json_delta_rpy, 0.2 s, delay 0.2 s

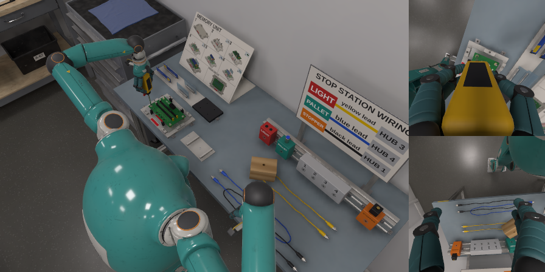R 169 -330 292, 1 0 -100, 0 100 0, 126, tips 0 -75 146, 12 74 147, -12 74 147. L 293 507 170, -1 0 -100, 92 39 -1, 35, tips 0 27 145, 12 -26 146, -12 -25 146. Base. Camera -109 -533 1206, 34 50 -80, 79 -61 -4

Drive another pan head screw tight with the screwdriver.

{"left": {"grip": 0.16}}
